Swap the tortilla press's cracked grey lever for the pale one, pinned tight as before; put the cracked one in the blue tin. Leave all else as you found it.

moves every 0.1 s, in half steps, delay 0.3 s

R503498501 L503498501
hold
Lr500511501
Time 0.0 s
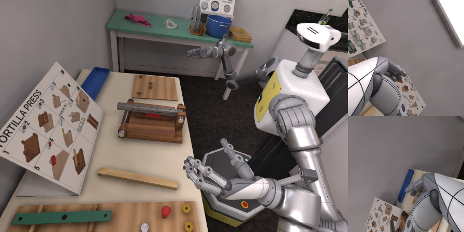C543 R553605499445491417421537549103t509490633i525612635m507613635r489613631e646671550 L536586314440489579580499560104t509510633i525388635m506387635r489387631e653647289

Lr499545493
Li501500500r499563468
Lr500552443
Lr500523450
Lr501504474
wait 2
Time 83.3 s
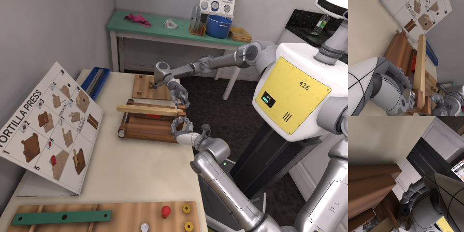C543 R530640420508501400590543508024t515530634i526570635m507571635r489545561e574628514 L531639392496508600587451508016t516465634i525432635m507432635r488453560e605634275

R503494498503500593500t499495500i500506500m500506500r500499502e540488529 L499498498497500417500t495487496
R504494500504500611500m500507500r500499506 L497498499496500401500t496483494i499507498m500508496
R506492501507500619500m500504500r500499506 L497498499496500393500t497477492i499509498m500511496
R507492500506500622500r500500506 L499500498497500391500t497475491i498510497
R508494497506500622500r500500504e616528507 L499500498497502391500t497475491
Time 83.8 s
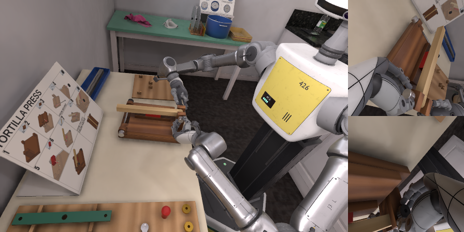C543 R530639419507505400551585508033t515526634i525575635m507575635r489544563e583625520 L530639392500509600551414508017t516466634i525433634m507432635r488453560e593627277

R506496498505500620500r500500503 L497502499498502392500t497475491m499511495
R507498500502498618500 L498502501499502394500t497476491
R504498500499498617500m502501501r500500501 L500502500498500397500t497478492i499509497
R502504499496498602500t500503501i500496501 L498502501498500411500t497478492
R504504500497500580500t501507500i500496500m500501500e590542447 L500502500497502428500t496478492m500510496
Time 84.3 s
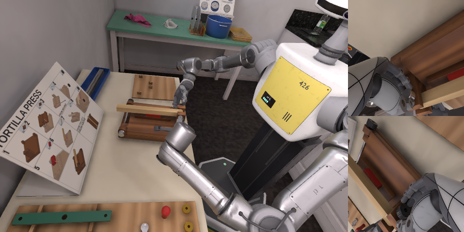C543 R531639419499513401457590512036t514524634i525577635m505576635r489544570e606629523 L530639392508507599467406509016t516466634i525433635m507433635r488453560e581621287

R506504501498502563500t501504500i500495500 L502500499499502443500t496479492
R503504501496502550500t501505500i500495500 L502500499500500455500t496479493
R502502499495502534500 L502500499499500469500t496479493i498508497
R501500497496502517500t500501500i500499500 L503500501500500486500t496479493
Rt501510497i499494498m500495499r500500498 Lt496481493m500509496
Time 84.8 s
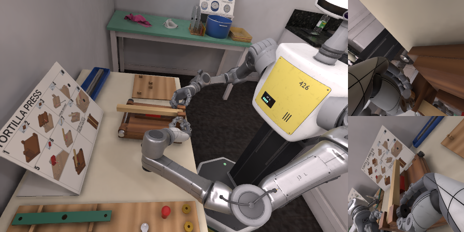C543 R531639420492508401403524509029t515529634i525572635m507578635r489544571e636643507 L530640392511500599410457510016t516465634i526433635m507433635r488453560e574623302

R502500499t501518495i499491497m500491498r500500497 Lt495486496i499505499m500507498
Rt501513496i499493497m500494498r500500497 Lt496484495i499506498m500508497
R502500499498500494500t501516495i499491497m500496498r500500497 L502500499499500506500t496483495i499507498
R502500499500500481500t501518494i498490497m500496499r500500497 L502498499500500514500t496481494i498508498m500510496
R500498500500500467500t501521493i498488496m500495498r500500497 L502498499499500529500t496480493
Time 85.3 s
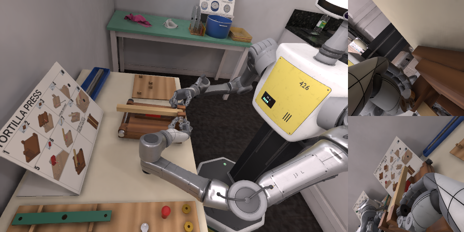C543 R531639420491505401401513510023t516532634i526569635m507572634r489544569e639647500 L530640392511499599407466510017t516465634i526432635m507432636r488453560e574624303

R500498500500500452500t502522492i498487496m500493498r500501497e433436588 L502498499502500544500t496481493i498508497
R499498498498500442500t501522492r500501497 L502498499501500554500t495488496i499505498m500507497
R499498498498500423500t502523492i498485496m499492498r500501497 L503498498501500568500t495486496i499506498
R497498499500498400500t502523492r500501497 L503498498501500587500t496483494i499507498m500509496
R496498498501498386500t502523492 L503498498501500599500t497475491i498510497m499512495
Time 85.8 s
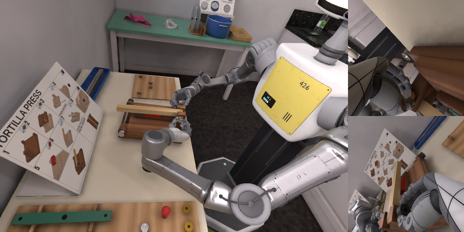C543 R531639420493506400409540509021t516533633i526570635m507572633r489544564e627636517 L530640393511501599418444510017t516465634i525432635m507432635r488453560e575622297

R496500498500498381500t502524492r500501499 L503496498502500603500t497475491e544510443
R499504498500498377500t502524491r500501499 L503496498501500606500t497475491
R497500499497498376500t502523492i497488496m500494498 L504498500502500608500t497475491
R499500498498496378500t502523492m500495498 L506498498504500607500t497476491
R499502498496496379500t501522493i498489496 L506498498503500605500t497476491i499509497
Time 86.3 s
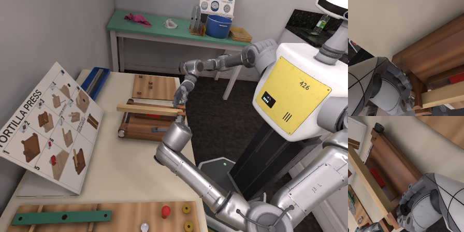C543 R531639420499509400468594509021t516532634i526568635m506571634r489546561e602625526 L530639392507508599477403509016t516466634i525433635m506433635r488453560e582621285

R499500498497496388500t501522493m500495498 L506500498502500596500t497476492m500510496
R501500497498498404500t501521493 L506500498502498584500t497477492
R501500497497498428500t500510498i499495499m500497499 L505500497503498564500t496478492
R503500498497498450500t500499500i499500500m500499500 L503500498502498544500t496479492i499508497
R503498498498498478500t500499500m499500500 L502500499502500518500t496480493m500509496
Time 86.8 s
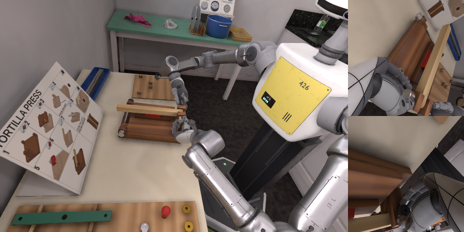C543 R530640420507503400574566508021t516532634i526569635m506571634r489546560e575622519 L531639393499510600571430508016t516465634i526433635m506433635r488453560e601632275

R502496496499500510500t500499500i499500500m500501500 L502500499501500490500t495484495i499506498m501508497
R502496496500500540500i500501500e511496510 L502498499501500464500t495487496i499505499m501507497
R503496498500500564500t500499500i500501500m500502500 L500498500499500443500t495485495
R503494501503500586500t499495500i500506500m500505500r500499501 L498498501498500423500t495485495
R503494501506500606500t499494500i500507500m500506501r500498505 L497498499496500405500t495483494i498506498m499508496
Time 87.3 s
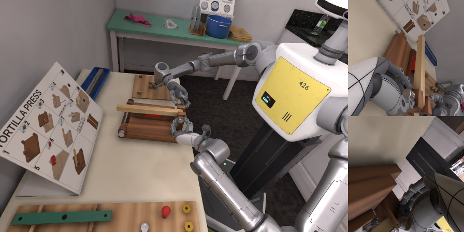C543 R530640419508500400589546508025t515530634i525570636m505572634r489546560e573624516 L531639392496508600585448508016t516465634i526433634m507433635r488453560e605634275

R506494501506500617500t499496500i500505500m501504501r500499506 L499498498497500395500t496481493i498507497m499509496
R507492500506500622500r500499506e590500530 L497500499498500392500t496479493
R509492499506500622500m501499500r500499506 L497500499498502392500t497476492i498509497m500511496
R508494497506500622500 L499502498497502391500t497475491i498510497
R506498498503500619500r500499503 L499502498496502393500t497475491m499512495
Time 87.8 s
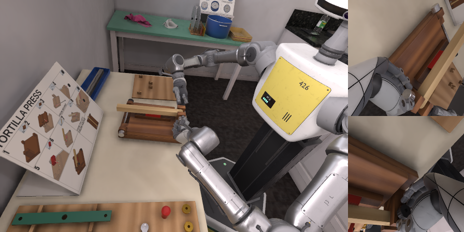C543 R530639419504509401517598510037t514524634i525577636m506578635r489545565e589620526 L530639392503509600520402508017t516466634i526433634m507433635r488453560e587623280

R507500500499498617500 L500502500497502395500t497475491m499512495e459504574
R504504500499498603500t501503500i500496499m500499500r500500501 L498502501497500410500t497476491
R504502500498500579500t501505500i500494500m500495500e571522478 L500502500499500432500t497477492m500511495
R504502500497500559500 L502502499500500448500t497478492i499509497
R503504501498502549500t501504500i500496500m500496500e564558437 L502502499499500458500t496478492
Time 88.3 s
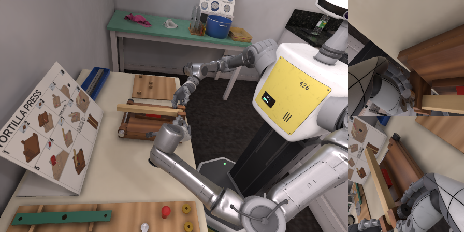C543 R531638419496511401428569510037t514524634i525577636m507577635r489543571e615628524 L530639392510504599438422509016t516465634i525433635m507433635r488453560e577621292

R501504502496504543500t501503500i500497500m500501500 L502500499498500463500t496478492
R503502498496502524500t500499500i500499500m499500500 L502500499499500479500t496479492
R503500498497502495500t500508498i499495499m500496499r500500499 L502500499500500504500t496479492
R499500498498500471500t501518495i499491497m500490497r500500497 L502500499502500525500t496481493i498507498m500509496
R500498500498500456500t501515496i499492498m500493498e413406601 L502498499501500539500t495485495i498505498m500507497
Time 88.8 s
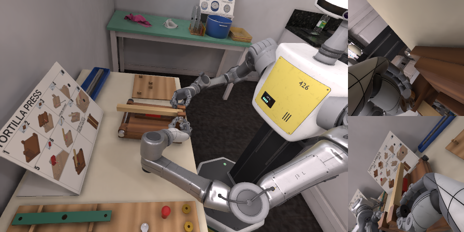C543 R531639420491506401402517510026t515529634i526570636m507573635r489543571e636642508 L530640392511500599408463510016t516465634i526433634m507432635r488453560e574624303

R502498499499498451500t501515496r500500497e428432565 L502498499500500545500t496484495m500508497
R500498500498500437500t501519494i499491497m500492497r500500497 L503498498501500557500t496479493i499508498m499510496
R499496498500500410500t502522493i498489496m500491496r500500497 L503498498502500577500t497477491i499510497m499512495
R497498499500500388500t502524492i498488496m500489496r500500497 L503498498502500596500t497475491i498511497m499512495
R496498500499498380500t502524492r500501497 L503498498501500606500t497475491i498510497m500512495
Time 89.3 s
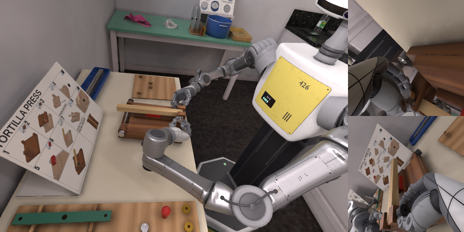C543 R531639419494507400412547509022t515531634i526569635m506570635r489543568e620627525 L530640393511502599422438510017t516466634i525432634m507432635r488453560e576622296

R497498499498498378500t502524492m499490496r500501497 L503498498502500608500t497475491
R497498499498498378500t502523492i498490497m499491496r500501497 L505498497502500608500t497475491
R497500499498498378500t502521493r500501498 L505498497502500608500t497476491i499508497m500510495
R497500499498498378500t501520493i498491497m500492496r500501498 L505498497502500608500t497478492m500510496e568542466
R499500498497498383500t501520494r500502499 L505498497504500602500t496478492i498507497
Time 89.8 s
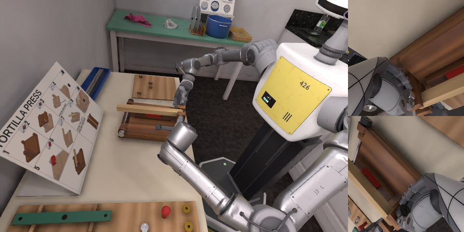C543 R531639419501508400494599508021t515531634i526568635m507569635r489544563e589615529 L530639393506509599500400509016t516466634i526434635m507433635r488453560e587623280

R499500498496498398500t501520494m500492497 L505500497502498589500t496478492i498507498m500509496
R500500500496498419500t501512497i499494498m500495498 L505500497503498572500t496478492m500510496
R500500500497498443500t500502500i500499500m500499500r500499500 L503500498502498551500t497477492i499509498
R500500500498500463500t500499500i500499500m500500499 L503500498502498532500t497477492
R502498499498500482500i500501500m500500499 Lt496479493i498508498
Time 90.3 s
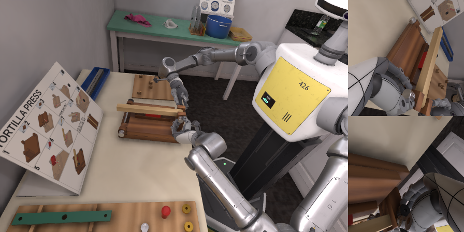C543 R530640419507503400576565508022t515531634i525569635m507570635r489547560e573617521 L531639393498509600573432508016t516466634i525433634m507433635r488453560e600631275

Rt500499500m500500499 Lt495487496i498504498m499507497
Ri500501500 Lt495488496m499506497
Rt499496499i500504499m500503500 Lt495488497i499504499
Rt499494500i500506500m500506501r500499505 Lt495486496i499505499m500507497
Rt499496500r500499506 Lt496484495i499506498m500508497
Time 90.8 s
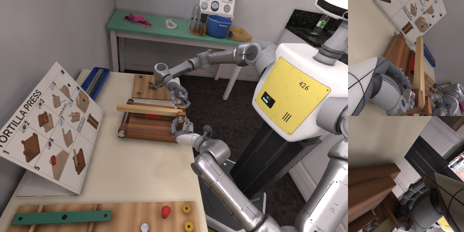C543 R530640419508500400592539508026t515529634i526570635m507572635r489546560e570620518 L531639392495508600588453508017t516466634i526433635m507432635r488453560e606636275

R502498499499500506500m500502501r500499506 L502498499500500496500t496483494
R502498499500500519500i500501500r500499506 L502498499499500484500t496484495
R502498499501500539500 L502498499500500467500t495484495
R502496499501500561500 L499498498499500446500t496481493i499508498m500510496
R504496500502500582500r500500501 L499498498499500427500t497478492i499509498m500511496
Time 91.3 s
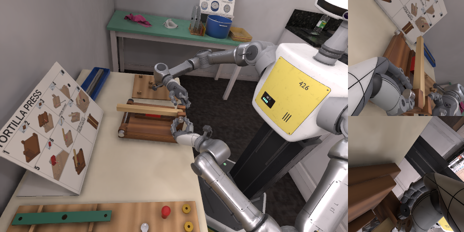C543 R530640419508499400590542507037t514524634i526576635m507578636r489544567e571620518 L531639392495508600587451508017t516466634i525432635m507432635r488453560e605635275

R504494500505500601500r500500501 L499498498497500410500t497475491i498510497m500512495
R506494501507500614500 L499500498496502398500t497476491i498509497m500511495
R506492501508500621500e586488538 L497500499496502393500t497478492i498508497m499510496
R507492500506500622500e597504526 L497500499498502392500t496479492i499507497m499509496
R508494497506500622500 L499500498498502392500t496480493i499506498
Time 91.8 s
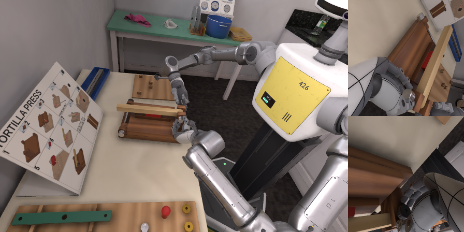C543 R530640419507505400551585508036t514524634i526577635m507577636r489544571e578615525 L530639392499509600550414508016t516466634i526433635m507433635r488453560e595628277

R508498497504500621500 L499502498498502392500t496479493i499507498
R506498498499498621500 L499502498496500393500t497477492i498508498m500510496
R503502501498498605500t500502500i500498500m501499500 L499502498497500407500t497477491i498509497m500511495
R504504500497500570500t501504500i500496500m500494499 L499502498498502437500t497477492
R504502500497502544500i500496500 L501502497499500461500t497478492i498508497m500510495
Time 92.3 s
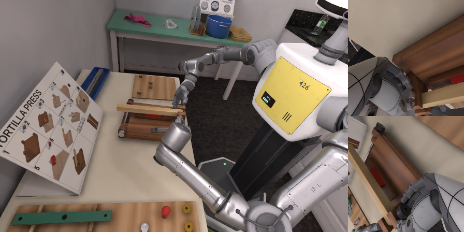C543 R531639419496512401438578512035t514524634i526577635m506575636r489544571e610620529 L530639392509505599448415509016t516466634i526433635m506433635r488453560e578621292

R503500498498502534500t501504500i500496500m500496500e512500500 L502502496501500471500t496479492
R502502499499502532500i500496500m500501500e543544468 L503502498501500471500t496479493m500510496
R502502499499500532500t500503500i500496500 L502500499499500472500t497478492i499509497m500511496
R503502498497500533500i500499499m500498499 L503500498499500472500t497476491i499510497m499512495
R503500498498500523500t501513497i499496499m500492498r500500498 L503500498500500481500t497476491
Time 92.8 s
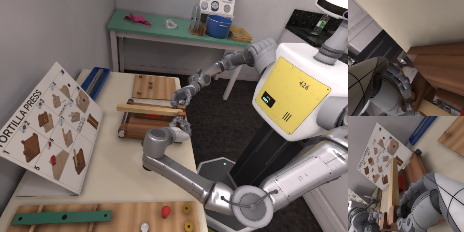C543 R531639419492508401406534510026t515528634i526572635m506571635r489544571e621625526 L530640393511501599415449510016t516465634i525433635m507432635r488453560e574623300

R502498499500502496500t502522493i498490497m500488496r500500497 L502500499500500504500t496483494i498506498m500509496
R502498499499500472500t501518495i499491498m500491497r500500497e433426585 L502500499501500523500t496482494
R502496499499500461500t501517495m500491497r500500497e414408593 L501498497501500535500t496480493i498508498m500510496
R502496499500500455500t501517495r500500497e432436557 L501498497501500542500t497478492i498509497m499511495
R499496498500500448500t501518495i498491498m499490497r500500497 L501498497501500549500t497477492
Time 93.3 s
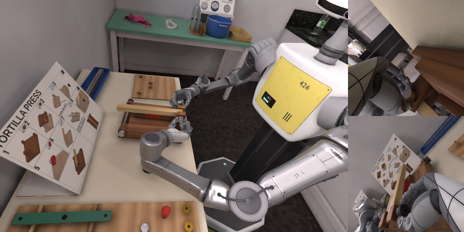C543 R531639419491506401403523510022t515531634i525569635m507570635r489544569e628633519 L530640393511500599410458510017t516465634i526433635m507432635r488453560e574623301

R499496498499498420500t502521493i498490497m499489496r500501497e429470522 L503498498502500570500t497478492
R497498499499498394500t502524492i498489496m499488495r500501497 L503498498502500592500t497477492i499510497m500512495
R497498499500500381500t502524492r500501497 L503498498503500605500t497476491
R497498499498500378500t502523493m500489496r500501497 L505498497502500608500t497475491i499510497
R497498499498498378500t502522493i499491497m500490496 L505498497502500608500t497476491
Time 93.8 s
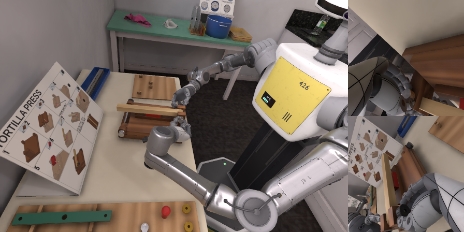C543 R531639419496508400430571508021t515531634i525569635m506569635r489544564e609621529 L530639393510504599440420509016t516465634i525433635m506433635r488453560e578621291

R496498500498496378500t501522493r500501498 L505498497501500609500t497476491i498508497
R497498499498498378500t501521494i499492498m500491497r500501499 L508500497502500610500t496477492i499506498e571540462
R497498499496498379500t501520494i498493498 L508500497502500608500t496478492
R499498498496498393500t501519494i498494498 L512502497503500593500t496479493i499503499
R499498498496498412500t500516495i498495498 L511504498502498577500t496479493m500511495
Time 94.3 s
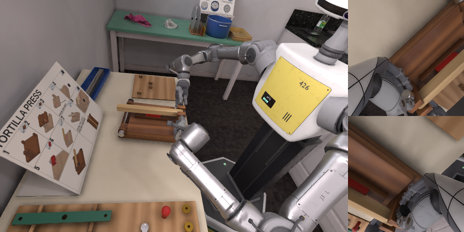C543 R530640419505507400530595508022t515530634i526568635m507569635r489546560e580613527 L530639392502510599532406509015t516465634i525435634m506432636r488453560e592625277

R502498499497498436500t500514496i499495499 L508504497502498558500t496480493i499502499
R503494498496500457500t500511497i499497499m499487495 L506502498501500539500t495481494i499504499
R503494498498500478500t500513496i499495499m499485494 L504502500501500521500t496480493
Rt500513497i498496499 L503502498501498509500t496478492i499507498
Rt500512497 L502500499t496478492
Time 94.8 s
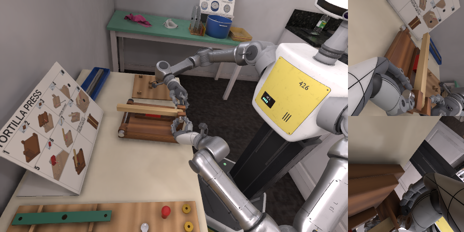C543 R530640420509501400589545508020t516533633i526567635m507572637r489546560e570619519 L531639392496508600585448508017t516466634i525433634m506432635r488453560e605634275

Rt500512497m499487495 L502500499t496477492i499508497m500511495
R503498498500500500500t500511497i499497499m499488495 Lt496477491
Rt500511497 Lt496477491
Rt500511497m499487494 Lt496477491
Rt500511497m499486494 Lt496477492
Rt500510497i499498499m499489495 Lt496481493i499507498m500510496
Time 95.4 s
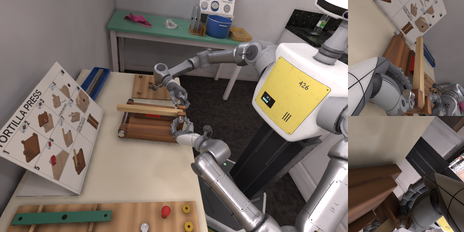C543 R530640420509500400591540508020t516533634i526567635m507572636r489546560e570619518 L531639392495508600588453508016t516465634i525433634m506432635r488453560e606635275

Rt500504499i500499500m500495499 Lt498492498i500503500m500504499
Rt500501500i500501500m500500501 Lt500500499i500499500m500499500
Rt500499500m500501500 Lt500501500
Ri500501500 Li500499500m500499500
Rt500499500i500501500m500501499 Li500499500m500499500
Rt500498500i500502500m500502500 Lt500501500i500497500m500498500
Rt499494500i499508500m500506499r500499502 Lt499505500i500494500m500494500r500501502
Rt499494500i499509500m499504499r500499506 Lt499506500r501502506
Ri499506500m499501499r500499506 Li500496501r501503507
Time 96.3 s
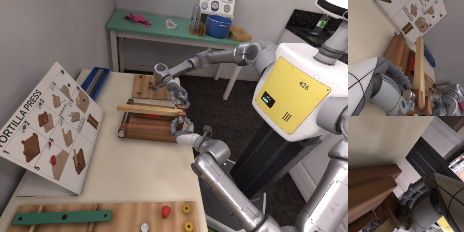C543 R530640419509499400591540508025t515530634i527569635m508575636r489546560e570619518 L531639392495508600588453508021t515469634i526431635m506431635r488453560e606635275

Ri500502501r500499506 Lt500501500i500499501r500502507
R502496506t500498500i500501500m500501500r500499505 L502498492t500503500i500496501m501496500r500501505
R502492515i500501500m500501500r500499504 L503496482
R505486523i500501500 L504490473497502499500i500497500
R508482528500500504500t500498500i500502500m500501500 L506482468493504500500i500500499m500500499r500500501
